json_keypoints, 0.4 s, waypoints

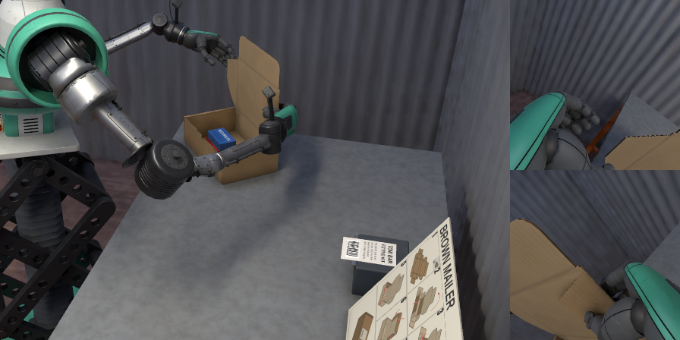R 576 -97 949, -3 97 -26, 100 3 1, 3, tips 15 40 122, 19 58 124, 6 58 125, -12 59 120, -27 58 109. L 570 206 971, 16 -89 -43, -98 -19 2, 55, tips 15 -12 124, 21 -81 126, 4 -82 125, -13 -82 121, -27 -84 109. Base. Camera -170 -1472 1727, 39 75 -53, 90 -44 4
{"right": {"points": [579.6, -212.7, 979.7, 564.6, -97.1, 948.9, 587.1, -96.3, 949.2], "thumb": [15.3, 40.2, 121.6], "index": [19.3, 57.7, 123.5], "middle": [6.0, 57.7, 125.4], "ring": [-11.9, 58.8, 120.4], "little": [-26.8, 58.1, 109.2]}, "left": {"points": [551.2, 312.9, 1023.0, 533.4, 199.3, 972.1, 607.0, 213.2, 970.5], "thumb": [14.9, -11.6, 124.5], "index": [20.5, -81.1, 125.6], "middle": [4.0, -82.0, 124.9], "ring": [-12.6, -82.1, 121.4], "little": [-27.3, -84.3, 108.8]}, "base": [0.0, 0.0, 0.000]}

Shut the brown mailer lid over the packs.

{"right": {"points": [578.9, -212.0, 978.0, 565.8, -96.2, 948.0, 585.8, -95.6, 948.0], "thumb": [17.5, 68.3, 106.5], "index": [20.1, 39.5, 114.5], "middle": [5.2, 39.7, 115.4], "ring": [-11.9, 55.9, 119.4], "little": [-26.8, 56.2, 108.3]}, "left": {"points": [613.0, 297.4, 1011.2, 601.0, 176.5, 978.9, 674.5, 192.6, 979.0], "thumb": [14.9, -11.1, 124.0], "index": [20.5, -81.3, 125.6], "middle": [3.9, -82.2, 125.0], "ring": [-12.2, -82.1, 121.4], "little": [-27.2, -84.2, 108.7]}, "base": [-0.1, -0.1, 0.000]}
